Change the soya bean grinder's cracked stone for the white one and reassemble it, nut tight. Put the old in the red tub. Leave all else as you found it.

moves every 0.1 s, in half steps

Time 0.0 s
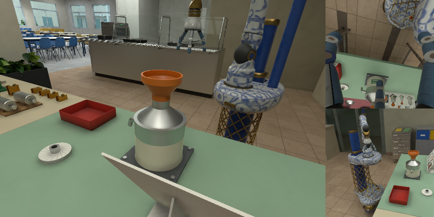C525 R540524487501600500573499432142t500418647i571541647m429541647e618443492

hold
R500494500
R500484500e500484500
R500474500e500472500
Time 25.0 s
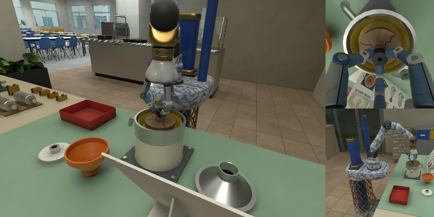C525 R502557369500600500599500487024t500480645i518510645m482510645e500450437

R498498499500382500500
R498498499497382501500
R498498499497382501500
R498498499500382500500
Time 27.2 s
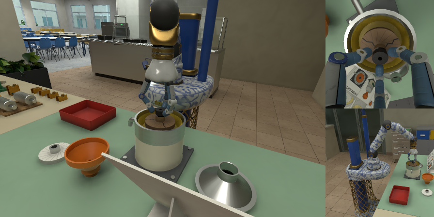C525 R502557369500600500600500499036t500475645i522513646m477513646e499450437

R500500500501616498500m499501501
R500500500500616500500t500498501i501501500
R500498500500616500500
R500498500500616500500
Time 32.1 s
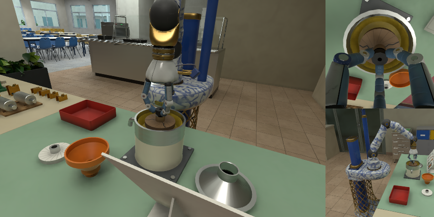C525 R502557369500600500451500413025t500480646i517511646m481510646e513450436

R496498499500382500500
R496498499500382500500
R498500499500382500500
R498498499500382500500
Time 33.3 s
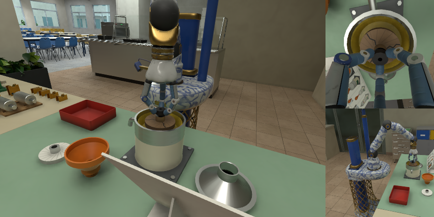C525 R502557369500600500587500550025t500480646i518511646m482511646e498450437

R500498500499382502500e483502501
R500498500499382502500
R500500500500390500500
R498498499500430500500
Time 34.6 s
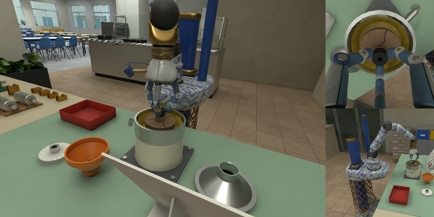C525 R502557369500600500531500595030t500478647i520512646m479512647e494451437

R500500500500612500500t500495500i504502500m496502500
R500500500500616500500t500495500
R500498500501616498500
R500498500499616497500i502501500
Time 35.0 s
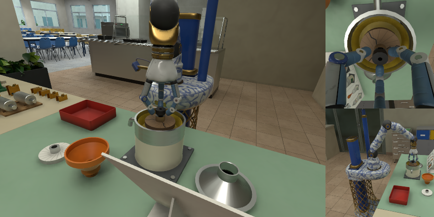C525 R502557369500600500591500540039t500473647i523514646m476514647e499450437

R500500500500616500500t500499500
R500500500500616500500i501500500
R500500500500616500500
R500500500500616500500
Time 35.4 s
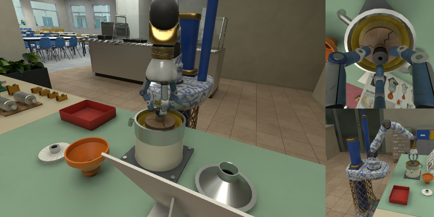C525 R502557369500600500591500458041t500472647i524514646m475514647e504450437

R500500500501616498500
R500498500499616497500
R500498500498616499500
R499500502500616500500
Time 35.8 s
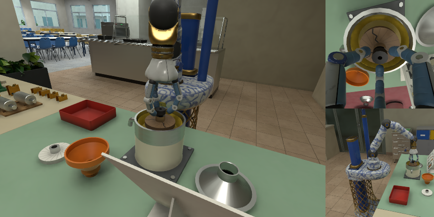C525 R502556369500600500528499404041t500472647i524514646m475514647e508449436

R500500500501616498500
R500500500501616498500
R500500500500616500500e528502497
R500500500500616500500
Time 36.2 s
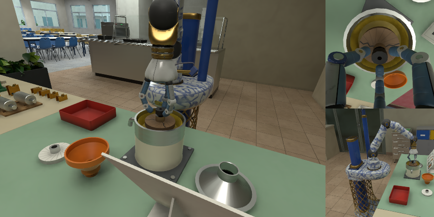C525 R502557369500600500446500416041t500472647i524514646m475514647e512450436

R500498500500616500500
R499498502498616499500
R500500500498616499500
R500500500500616500500
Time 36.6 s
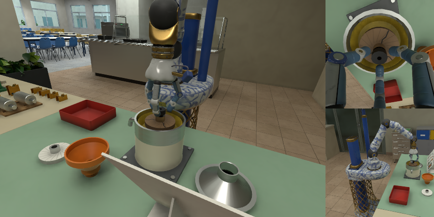C525 R502557369500600500401500486041t500472647i524514646m475514647e517450435

R500500500500616500500
R500500500500616500500
R500500500498616499500
R500500500498616499500
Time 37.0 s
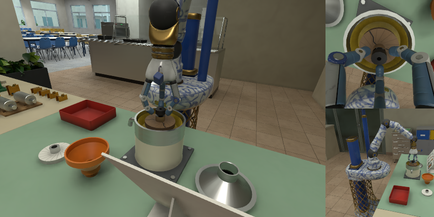C525 R502557369500600500424500565041t500472647i524514646m475514647e522451435

R499500502500616500500
R501498503500616500500
R502498501500616500500
R500500500500608500500e541516490
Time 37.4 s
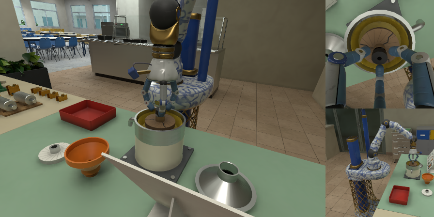C525 R502556369500600500500500600041t500472647i524514646m475514647e528453434

R500500500500568500500
R501500498500526500500
hold
hold
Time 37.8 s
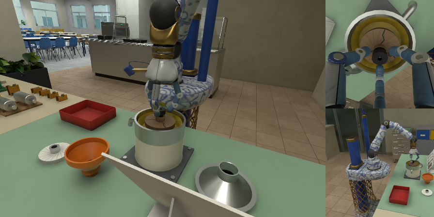C525 R502557369500600500531500595041t500472647i524514646m475514647e532454433

R502502501t500503500i498499500m503498500e509504499
R500504500t500509500i493496500m508496500e511506497
Rt500502499i497499499m503498499e509504499
Rt500508497i489494496m511494495
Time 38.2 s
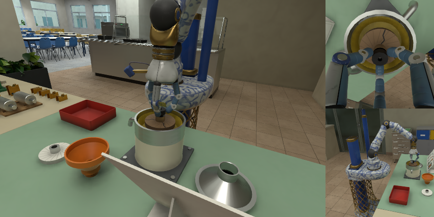C525 R502557369500600500530500595030t500477647i520512646m480512647e534455432

Rt500504500i497498500m501499500
Rt500500501i502501501m499501501
Rt500504498i493496497m508495497
R500500500500492500500t500511494i484490491m518490490
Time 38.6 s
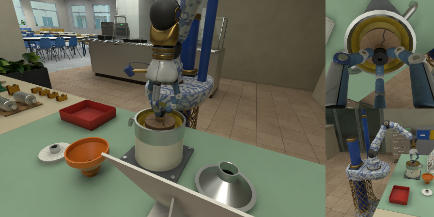C525 R502557369500600500530500595029t500478646i519512646m480511647e534455432

R500500500500452500500e495496503
R500500500500408500500i485491492
R500498500500386500500t500511495i483490491m517491491
R500498500500382500500t500513494i481489490m519489490
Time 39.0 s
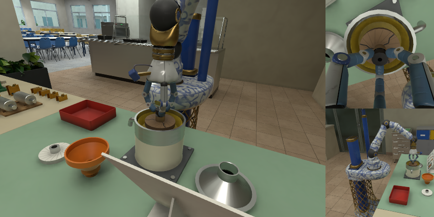C525 R502557369500600500475500597026t500479645i518511645m482510645e530454433

R500498500500382500500t500515493i479488488m522488488
R498498499500382500500m522488487
R498498499500382500500t500516492
R500498500499382502500
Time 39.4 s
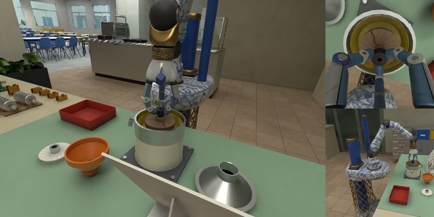C525 R502557369500600500410500544025t500479645i517510645m481510645e523451434

R500498500499382502500
R498498499502382501500
R498498499502382501500
R498498499500384500500
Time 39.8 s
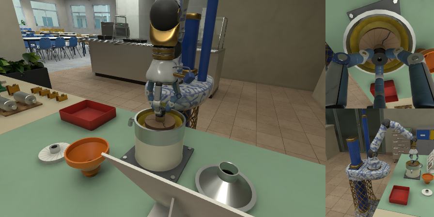C525 R502557369500600500408500460025t500479645i518510645m481510645e517450435

R498498499500384500500
R498498499500382500500
R498498499500382500500m523490487
R498498499500382500500
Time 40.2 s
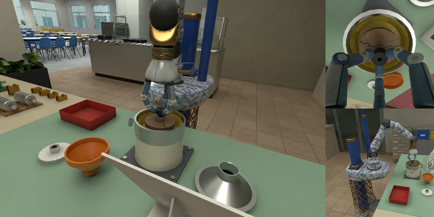C525 R502557369500600500471500404025t500479645i518510645m482510645e512450436

R498498499501382503500
R498498499499382502500
R498498499500382500500
R498498499500382500500
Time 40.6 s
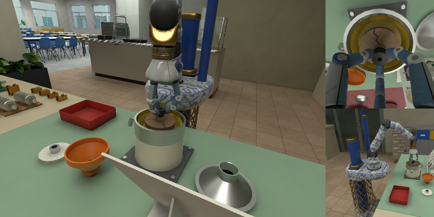C525 R502557369500600500554500416025t500480645i519510645m483511645e508449436

R500498500501382503500
R500498500499382502500i478489487m521488487
R500498500500382500500
R498498499500382500500
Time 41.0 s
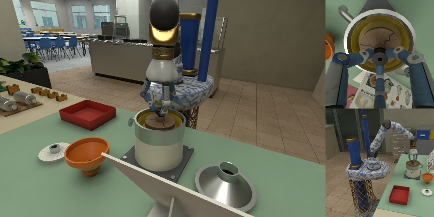C525 R502557369500600500599500487025t500480645i518510645m482511645e503450437

R498498499499382502500e485502501
R500498500499384502500
R500496500500382500500
R498496499500382500500
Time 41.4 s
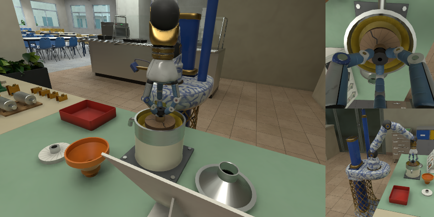C525 R502557369500600500574500567025t500480645i518510645m482511645e499450437

R500496500499382502500
R500494500499390502500
R500496500500430500500
hold
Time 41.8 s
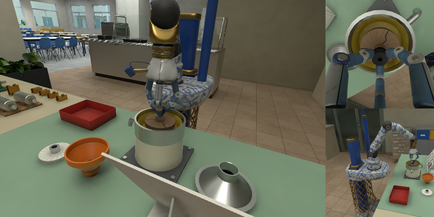C525 R502556369500600500511500599025t500480645i518510645m482511645e494451437

R500500500500496500500i478490487m521487487
hold
R500498500t500515493i478490488m520488488
R499486502t500514494i479490489m520489489
